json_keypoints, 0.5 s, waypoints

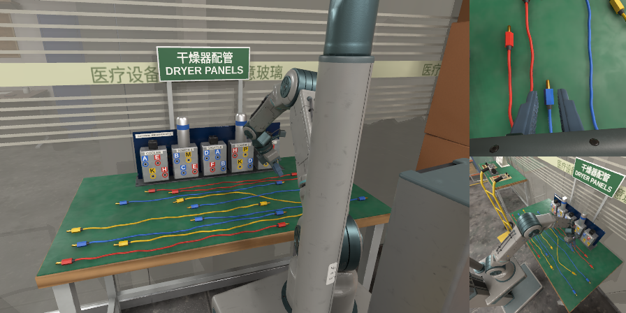R 601 -228 60, -5 -50 -87, -99 12 -1, 24. Camera -305 373 535, 85 -38 -36, -41 -91 1
{"arm": {"points": [607.1, -168.4, 163.4, 622.3, -230.8, 59.7, 578.9, -225.7, 59.4]}}

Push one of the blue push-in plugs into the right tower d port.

{"arm": {"points": [608.2, -169.1, 121.3, 623.0, -231.7, 17.7, 579.7, -226.1, 17.3]}}
